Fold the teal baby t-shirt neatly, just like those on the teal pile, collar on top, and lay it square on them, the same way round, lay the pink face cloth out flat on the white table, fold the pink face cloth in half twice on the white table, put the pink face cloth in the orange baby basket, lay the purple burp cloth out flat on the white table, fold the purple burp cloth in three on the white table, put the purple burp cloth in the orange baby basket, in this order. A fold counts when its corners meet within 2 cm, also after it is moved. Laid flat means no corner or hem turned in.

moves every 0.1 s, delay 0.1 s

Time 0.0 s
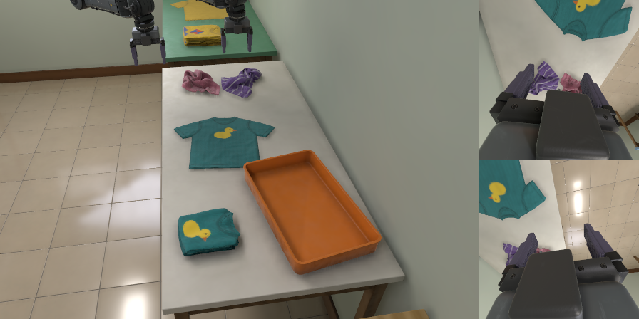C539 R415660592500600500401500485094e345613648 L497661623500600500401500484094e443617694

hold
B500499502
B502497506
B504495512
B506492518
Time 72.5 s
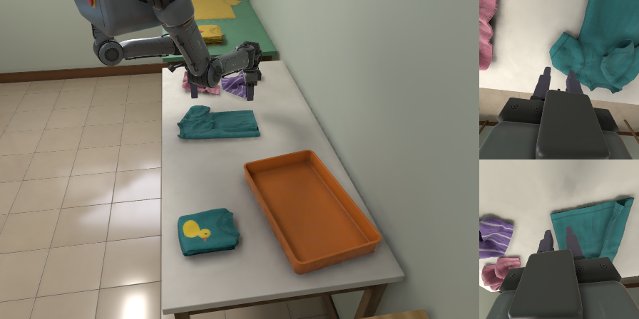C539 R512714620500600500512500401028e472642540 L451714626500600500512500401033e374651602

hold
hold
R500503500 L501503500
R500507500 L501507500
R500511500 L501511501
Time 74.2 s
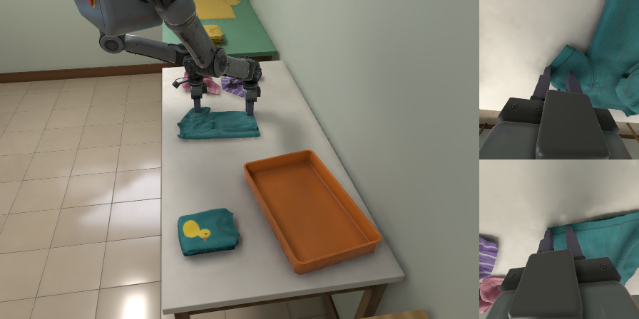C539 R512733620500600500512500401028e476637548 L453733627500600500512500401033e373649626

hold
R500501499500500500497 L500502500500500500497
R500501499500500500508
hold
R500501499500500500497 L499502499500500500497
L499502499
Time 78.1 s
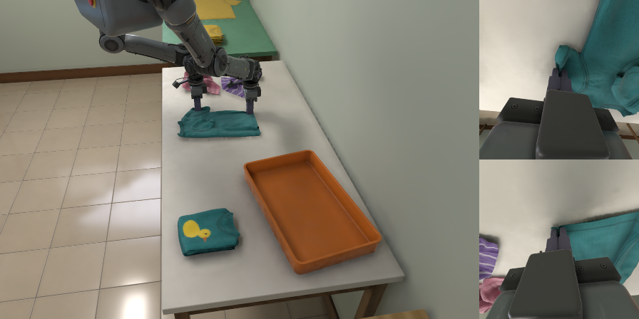C539 R512733621500600500512500401005e476637548 L453733627500600500512500401005e372649626

R499502498
hold
hold
R499502499500500501508
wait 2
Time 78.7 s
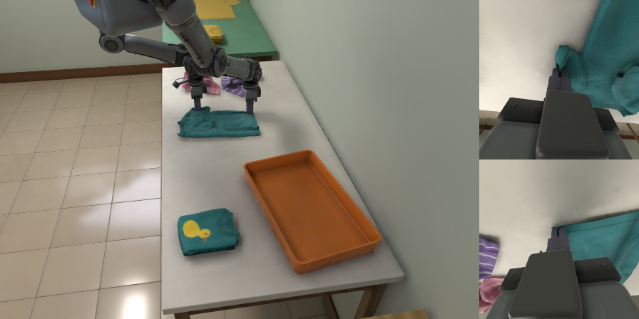C539 R512733621500600500512500401002e476637548 L453733627500600500512500401005e372649626

hold
hold
hold
hold
R499500499500500500492 L498500499500500501492
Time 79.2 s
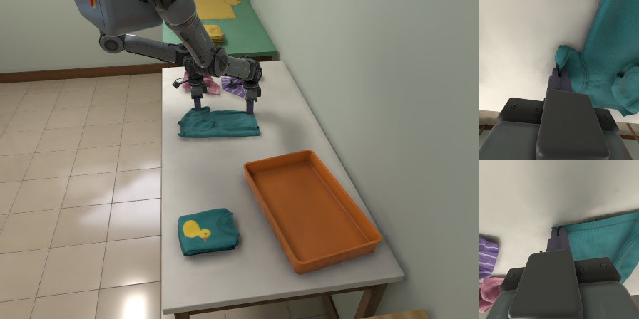C539 R512733621500600500512500401003e476637548 L453733627500600500512500401005e372649626

R499499499 L499498499
R499499499 L499496499500500500500
R500497499501500500500 L500494499
R500496499 L500493500
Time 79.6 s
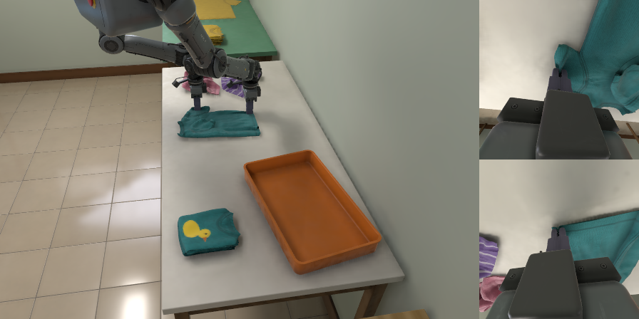C539 R512733620500600500512500401003e476637548 L453732627500600500512500401004e372649625

R500496498501500500500 L500492499
R501496499 L500492499
R500495499501500500500 L500491498
R500494499503500500500 L501489497
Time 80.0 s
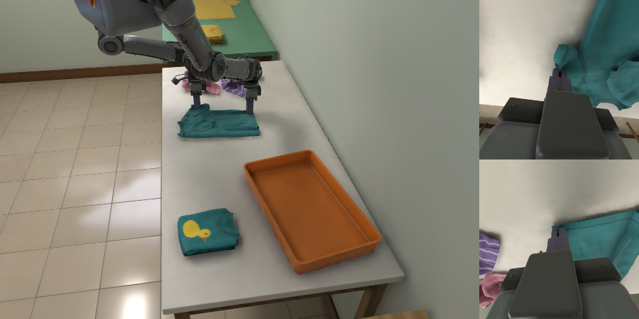C539 R512731620500600502512502401002e475639545 L453728627500600500512500401004e372649623

R500494497505500501500 L501488496502500501500
R500493495506500501500 L500486493503500501500
R501492494508500501500 L501483490504500500500
R501492492510500502500 L501483486505500501500
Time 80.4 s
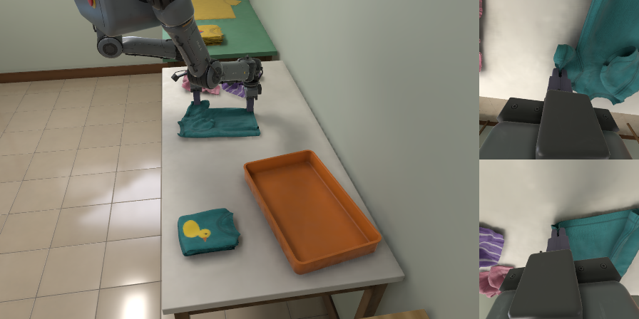C539 R512727618499600510512510401002e472643539 L453722624500600503512503401004e372650618

R501492490511500502500 L502484482505500501500
R501494490512500501500 L503488479506500501500
R501497490512500501500 L503493480507500501500
R501498489513500502500 L503497480508500501500
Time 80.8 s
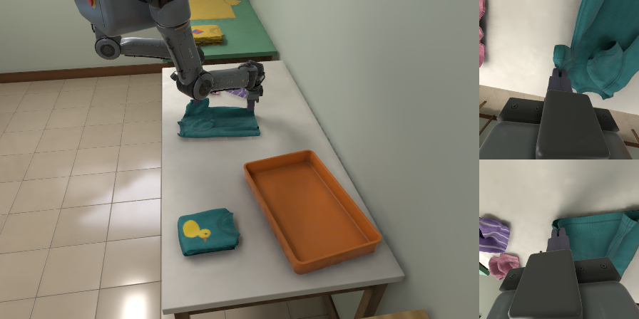C539 R513724614497596527512527404002e464647530 L454716616498599512512512401004e371650615

R502499489514500502500e483504488 L503499478509500501500
R501500488514500502500 L502500476510500501500
R501500487514500502500 L503499477510500501500
R501499489514500501500 L503499479509500501500
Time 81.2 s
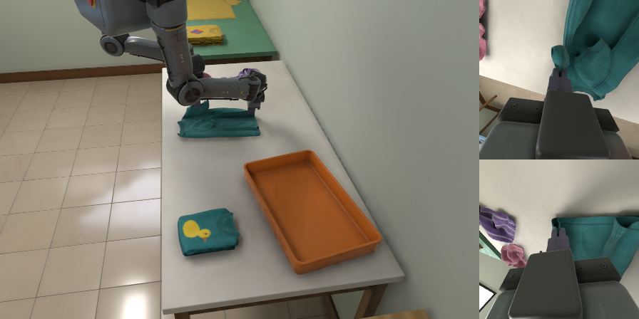C539 R513724609494589546511546412002e457649525 L455715606497597526512526404004e376650622

R501500491513500501500 L502500481509500502500
R501501492512500502500 L502502483509501502500
R501502493510500502500 L503504485509500501500
R501503494509500501500 L502506486508500501500
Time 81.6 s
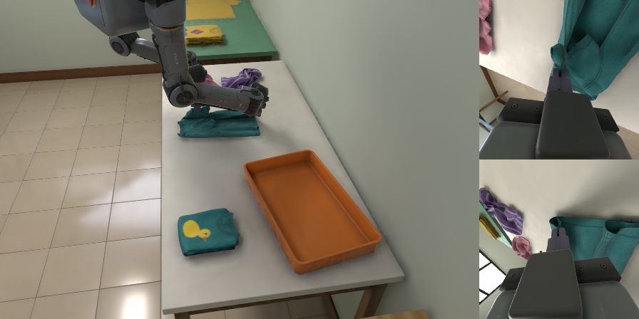C539 R514724605492578562510562422002e453650524 L456716598495592539511540409004e385650622

R501503495508500501500 L501508488508500501500
R500504495507500501500 L501509489507500501500
R501504496507500501500 L502508491506500501500
R501503497506500501500 L501508493505500501500
